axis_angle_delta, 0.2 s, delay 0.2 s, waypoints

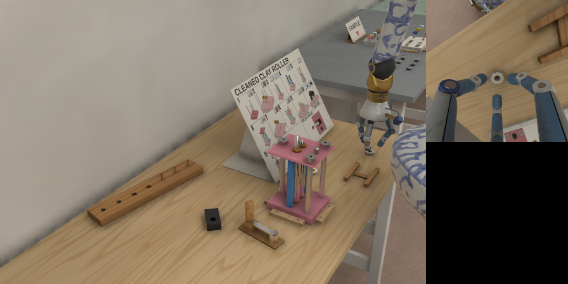R 450 -51 41, 0 1 -100, 48 88 1, 40, tips 0 -28 146, 24 14 146, -24 14 146. Base. Camera -532 914 785, 80 -35 -48, -42 -91 -5

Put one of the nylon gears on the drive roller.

position: 0.0 0.0 -2.6; rotation: -0.95 0.26 -0.17 0.2; gripper: 3.9; thumb: 0.0 0.0 0.0; index: 0.0 0.0 0.0; middle: 0.0 0.0 0.0
base: 0.0 0.0 0.0
